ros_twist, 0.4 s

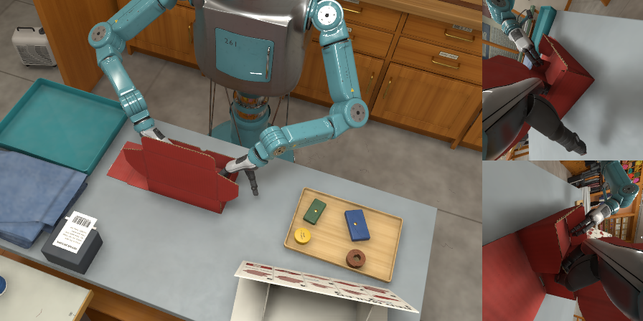R 559 -140 48, 59 2 -81, -2 100 1, 0, tips 13 40 123, 19 53 126, 4 51 124. L 543 115 39, 38 12 -92, -11 99 8, 96, tips 15 10 124, 21 -106 124, 3 -106 125. Base. Camera 1305 332 1337, -55 -15 -82, -31 95 3

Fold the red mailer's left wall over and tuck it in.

right_twist: {linear: {x: 0.000, y: 0.000, z: 0.000}, angular: {x: 0.00, y: 0.00, z: 0.00}}
right_gripper: {position: 0.000}
right_thumb: {thumb_x: 0.000, thumb_y: 0.000, thumb_z: 0.000}
right_index: {index_x: 0.000, index_y: 0.000, index_z: 0.000}
right_middle: {middle_x: 0.000, middle_y: 0.000, middle_z: 0.000}
left_twist: {linear: {x: 0.016, y: 0.006, z: -0.002}, angular: {x: -0.02, y: -0.08, z: -0.20}}
left_gripper: {position: 0.096}
left_thumb: {thumb_x: 0.000, thumb_y: 0.000, thumb_z: 0.000}
left_index: {index_x: 0.000, index_y: 0.000, index_z: 0.000}
left_middle: {middle_x: 0.000, middle_y: 0.000, middle_z: 0.000}
cmd_vel: {linear: {x: 0.000, y: 0.000}, angular: {z: 0.000}}
